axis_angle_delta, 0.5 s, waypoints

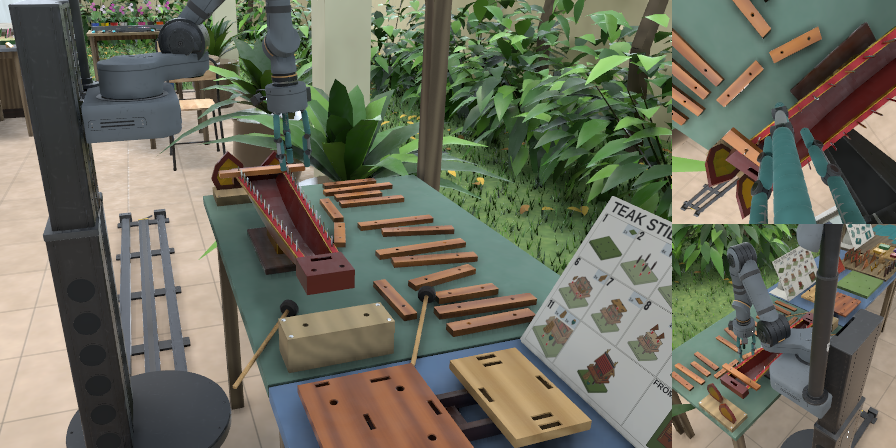R 433 30 174, 7 0 -100, 0 -100 0, 56. Base. Camera 77 -1440 614, 28 88 -38, 95 -31 0

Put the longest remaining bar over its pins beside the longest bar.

position: 11.4 -12.4 -1.7; rotation: 0.56 0.52 0.65 0.6; gripper: 5.6
base: 0.0 0.0 0.0
